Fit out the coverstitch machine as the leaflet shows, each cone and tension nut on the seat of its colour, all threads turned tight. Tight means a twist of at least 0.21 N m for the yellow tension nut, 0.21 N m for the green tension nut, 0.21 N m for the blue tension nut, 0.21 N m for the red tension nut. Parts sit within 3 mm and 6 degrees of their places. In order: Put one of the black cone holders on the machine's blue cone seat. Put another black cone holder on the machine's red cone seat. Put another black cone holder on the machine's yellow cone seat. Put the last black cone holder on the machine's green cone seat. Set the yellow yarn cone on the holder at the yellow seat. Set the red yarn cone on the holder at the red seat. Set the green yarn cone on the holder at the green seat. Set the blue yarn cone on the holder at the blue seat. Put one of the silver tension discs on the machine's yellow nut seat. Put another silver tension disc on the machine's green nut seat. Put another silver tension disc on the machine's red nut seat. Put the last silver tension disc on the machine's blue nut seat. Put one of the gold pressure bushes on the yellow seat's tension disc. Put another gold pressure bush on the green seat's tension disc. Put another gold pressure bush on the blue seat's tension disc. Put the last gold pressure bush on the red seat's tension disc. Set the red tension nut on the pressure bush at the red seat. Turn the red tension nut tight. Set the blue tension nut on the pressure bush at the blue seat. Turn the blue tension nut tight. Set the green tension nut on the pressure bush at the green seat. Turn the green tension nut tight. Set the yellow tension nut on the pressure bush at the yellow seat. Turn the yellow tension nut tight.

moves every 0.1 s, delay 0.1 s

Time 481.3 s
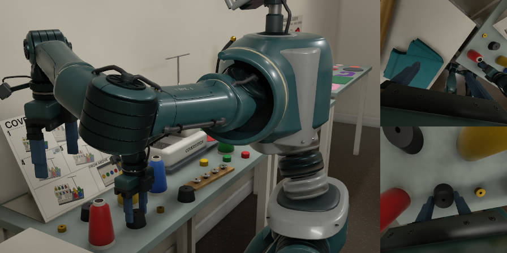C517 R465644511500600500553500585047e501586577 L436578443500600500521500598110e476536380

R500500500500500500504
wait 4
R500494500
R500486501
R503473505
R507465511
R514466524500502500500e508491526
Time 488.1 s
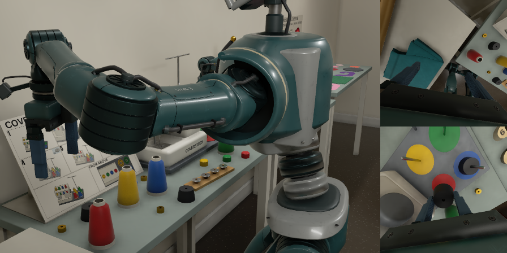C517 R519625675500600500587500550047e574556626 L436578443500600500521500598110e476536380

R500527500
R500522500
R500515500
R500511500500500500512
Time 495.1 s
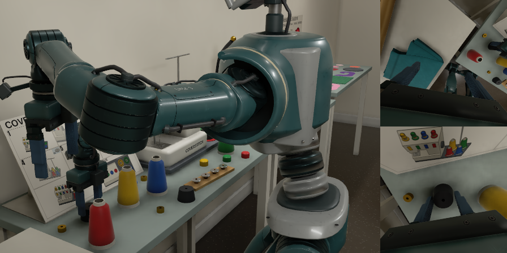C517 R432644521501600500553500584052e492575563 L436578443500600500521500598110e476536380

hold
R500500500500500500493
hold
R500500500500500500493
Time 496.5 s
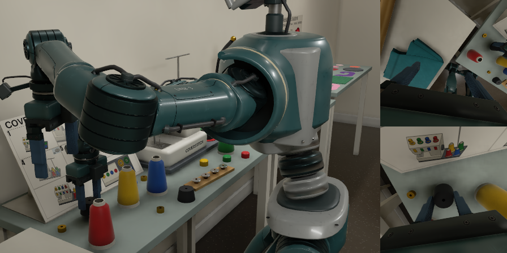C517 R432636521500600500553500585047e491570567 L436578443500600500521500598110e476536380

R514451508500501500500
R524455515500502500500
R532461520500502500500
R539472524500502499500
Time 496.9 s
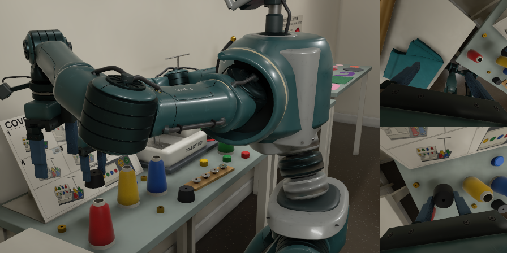C517 R439616526500600500555500584047e494565581 L436578443500600500521500598110e476536380

R542480527500503499500
R545489529500503499500
R547496529500503499500
R548500530500503499500
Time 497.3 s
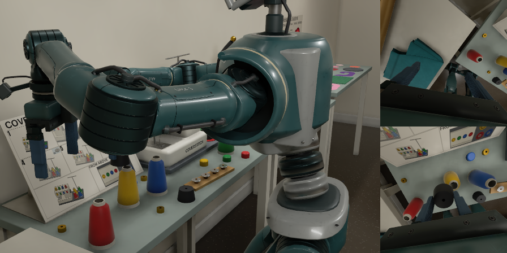C517 R457609537499600500558500582047e504564598 L436578443500600500521500598110e476536380

R547501529500503499500e536507535
R544501527500503499500
R539502524500502499500
R530502518500502499500
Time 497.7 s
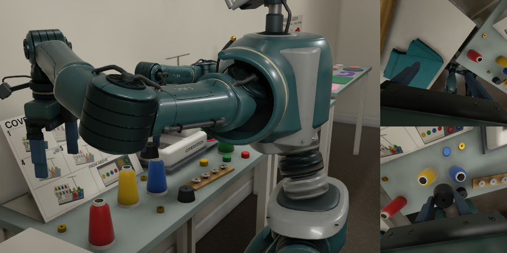C517 R474608547499600500561500579047e516566609 L436578443500600500521500598110e476536380

R519501512
R508500506
hold
R500501500
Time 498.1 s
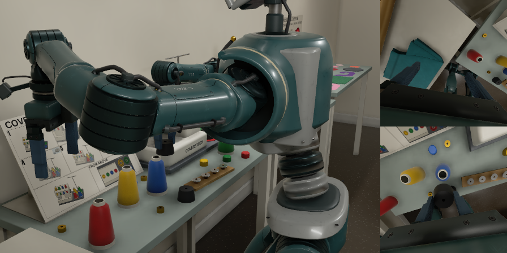C517 R483609553500600500562500578047e524566614 L436578443500600500521500598110e476536380

hold
hold
hold
B500498501
B499494503
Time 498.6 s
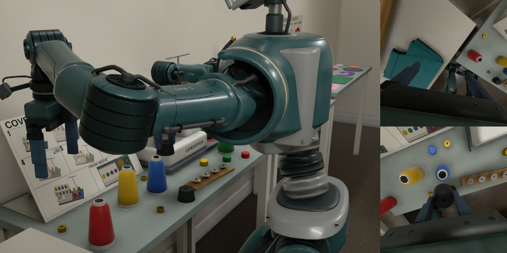C517 R483609553500600500562500578047e524566615 L436578443500600500521500598110e476536380

B497489506
B495483509
B494477512
B494472515
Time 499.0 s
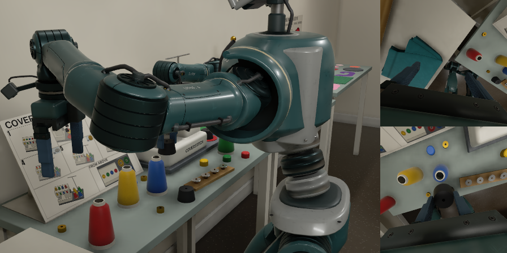C517 R485609556500600500561500580047e525566619 L440578445500600500519500598110e483536384

B493468517
B492465519
B492464520
B492464520
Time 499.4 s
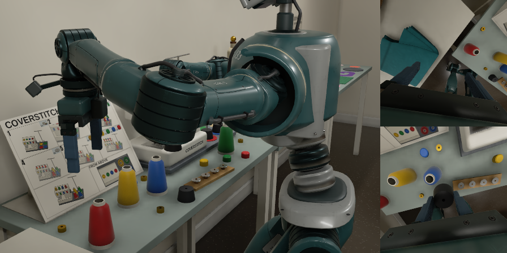C517 R489609563500600500557500582047e526566627 L449578450500600500514500599110e494536390

B492464519
B492465518
B493468517
B494471516
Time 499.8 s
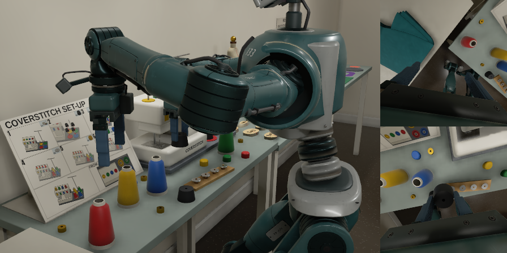C517 R494609573500600500552500586047e527566641 L462578458500600500508500600110e511536402

B495476513
B495481510
B496487507
B498493504
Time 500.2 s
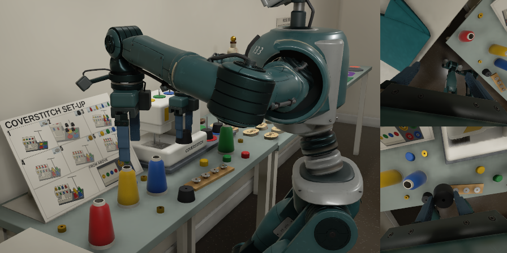C517 R497609579500600500549500587047e528566647 L469578463500600500504500600110e519536408

R500500499
hold
hold
hold
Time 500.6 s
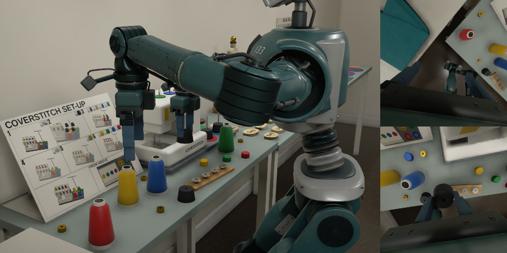C517 R497609580500600500548500588047e528566647 L469578463500600500504500600110e520536409

hold
R503500506
R508500513
R515499526500501500500
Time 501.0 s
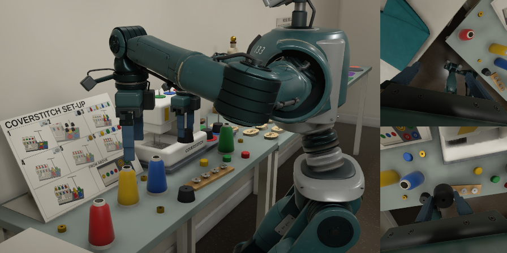C517 R499609582500600500548500588047e530566650 L469578463500600500504500600110e520536409

R521499537500502500500
R525499545500502500500
R527499548500502500500
R528499549500502499500
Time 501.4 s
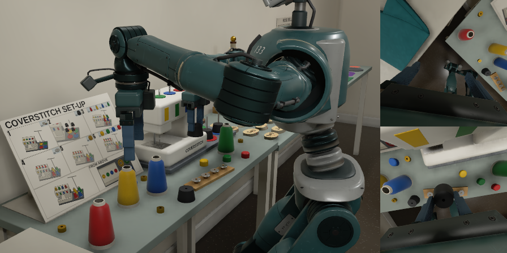C517 R509609600500600500551500586047e551561662 L469578463500600500504500600110e520536409

R528499549501502499500
R528499549501502500500
R527498549501502500500
R528498549500503500500
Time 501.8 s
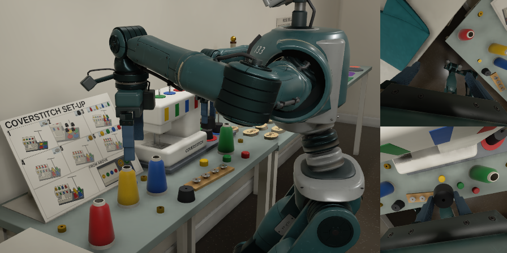C517 R521608620500600500553500585047e579551668 L469578463500600500504500600110e520536409

R528499550
R526499550500502499500
R523499551501503499500
R516499554501503500500e532484487
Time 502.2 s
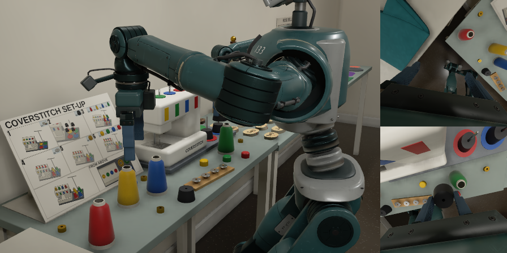C517 R532608641500600500556500583047e602539663 L469578463500600500504500600110e520536409

R507498554500503500500e519493492
R493498554500503500500e502502500
R481498551501503500500
R469498545501502500500
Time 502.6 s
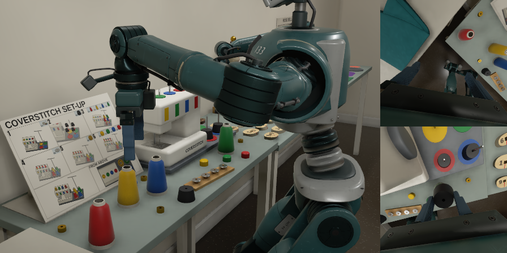C517 R530607664500600500560500580047e604538663 L469578463500600500504500600110e520536409

R460498539501502500500
R454499533500502500500
R452499530500502500500
R451499529501502500500
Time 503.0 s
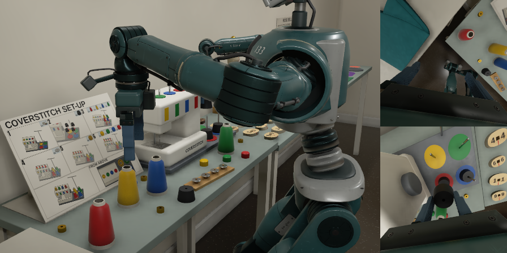C517 R512606679500600499562501578047e587547667 L469578463500600500504500600110e520536409

R454500527501502500500
R462506521501502500500
R472512515e469508497
R484516508
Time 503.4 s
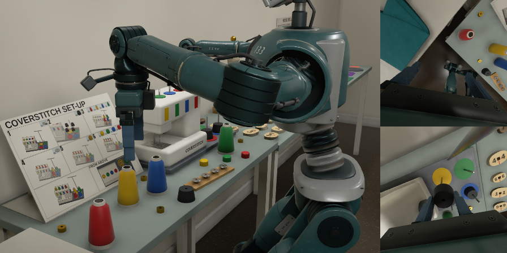C517 R497609689500600500564500577047e569554667 L469578463500600500504500600110e520536409

R493515503
R499510500
R500503499
hold
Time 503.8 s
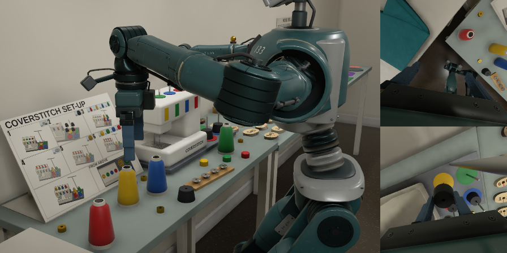C517 R495613690500600500564500577047e567555667 L469578463500600500504500600110e520536409

hold
R501502499
R502504499
R502505499
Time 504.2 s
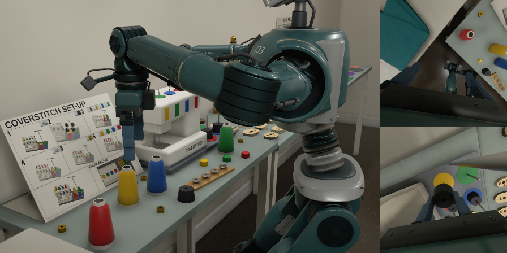C517 R496614689500600500564500577047e568555667 L469578463500600500504500600110e520536409

R500505500
R499505501
R498505501
R499506501
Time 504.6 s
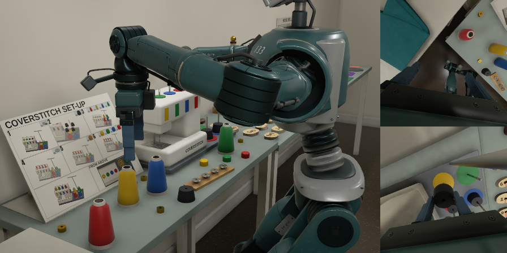C517 R496616689500600500564500577047e567555667 L469578463500600500504500600110e520536409

R500505500
hold
hold
hold
R500505500
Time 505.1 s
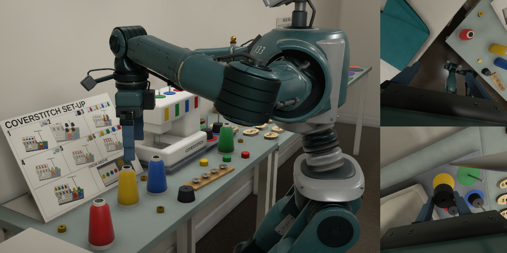C517 R495617689500600500564500577047e567556667 L469578463500600500504500600110e520536409

R500512500
R500521500
R500527500
R500531500
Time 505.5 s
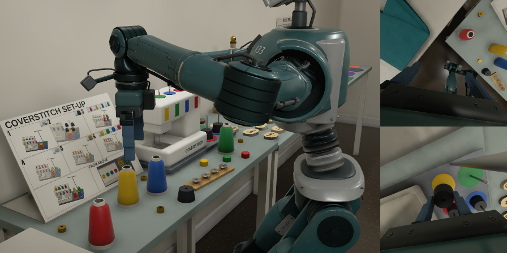C517 R496625689500600500564500577047e566558666 L469578463500600500504500600110e520536409

R500531500
R500527500
R500521500
R499515500
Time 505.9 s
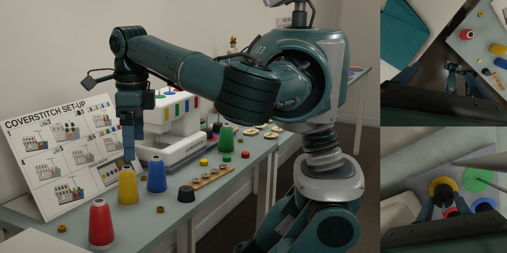C517 R496636689500600500564500577047e564562666 L469578463500600500504500600110e520536409

R500511500500500500512
R500505500
R500502500
hold
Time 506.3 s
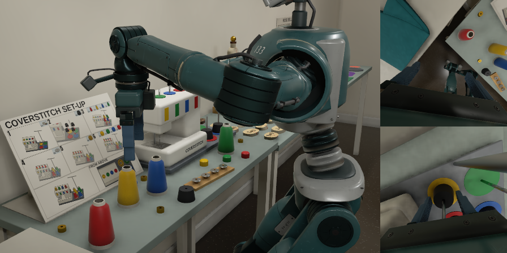C517 R496639689500600500564500577059e564563665 L469578463500600500504500600110e520536409

hold
hold
R500493500
R501486499
R504476497
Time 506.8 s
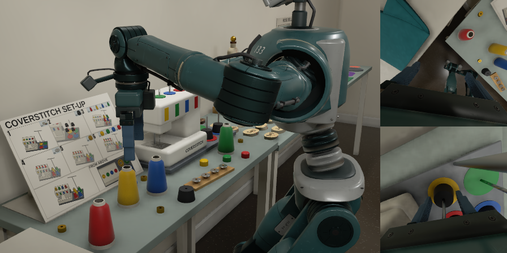C517 R496637689500600500564500577059e564562666 L469578463500600500504500600110e520536409

R510468494500500500507
R518461490
R526460484
R534466479500499500500
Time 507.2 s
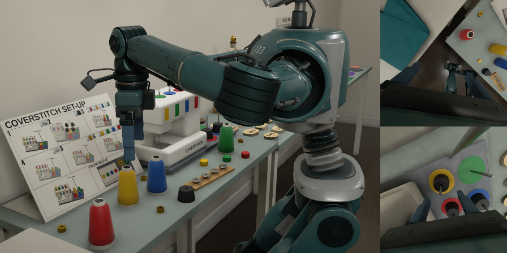C517 R503622685500600501564500577066e575554668 L469578463500600500504500600110e520536409

R540476475
R544487473499499500500
R545496471499499500500
R545501469499498499500
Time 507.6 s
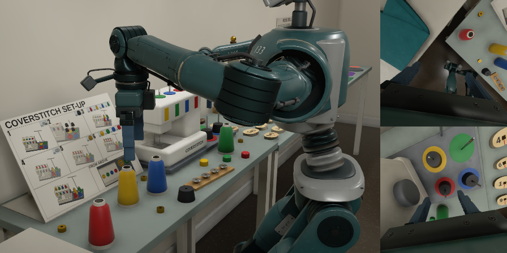C517 R520615674499600501563500578066e594543666 L469578463500600500504500600110e520536409

R544501466e537477488
R538501461499499500500
R529500455499499500500
R515501449499498500500
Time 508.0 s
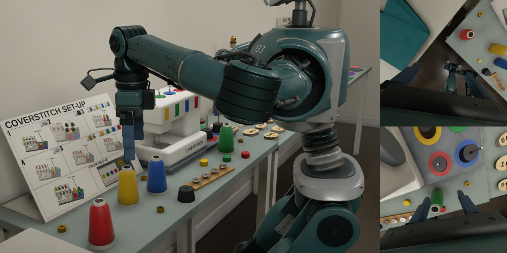C517 R536615657500600500561500579066e607535661 L469578463500600500504500600110e520535409

R502501448500498500500
R491501447
R484500447499499500500
R481500448499499500500
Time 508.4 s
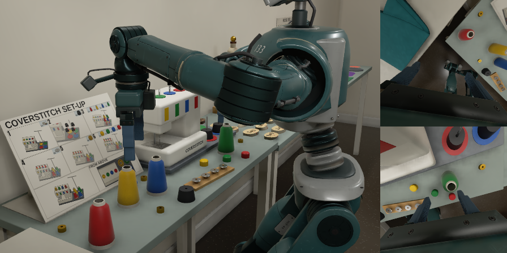C517 R534615635499600500560500580066e600539664 L469578463500600500504500600110e520535409

R480500449500499500500
R479501449500499500500
R479501449499499500500
R479500449499499500500
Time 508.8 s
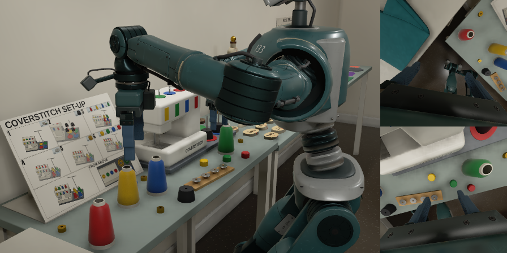C517 R525615614500600500558500581066e577554668 L469578463500600500504500600110e520535409

R480500449
R480500448500499500500e431531480
R480500448500498500500
R479500448
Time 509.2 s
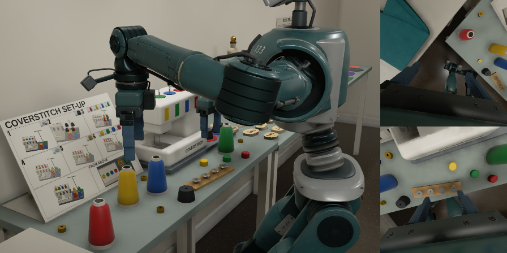C517 R516615592500600501557499582066e548568660 L469578463500600500504500600110e520536409

R480500449499499500500
R480500448499499500500e447507460
R480500448499498500500e450498458
R480502449
